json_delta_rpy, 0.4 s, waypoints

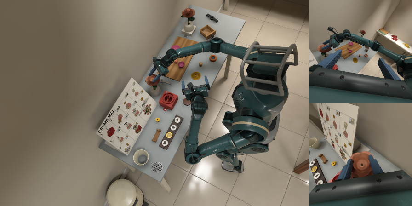R 688 -61 193, 55 54 -63, 70 -71 1, 48. L 374 45 439, 32 -87 -37, -92 -38 12, 110. Base. Camera 196 732 1635, 26 -38 -89, -94 -30 -15

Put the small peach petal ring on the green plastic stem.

{"right": {"position": {"x": -0.2, "y": 0.1, "z": 0.1}, "grip": 0.57}, "left": {"position": {"x": -0.1, "y": 0.0, "z": 0.0}}}
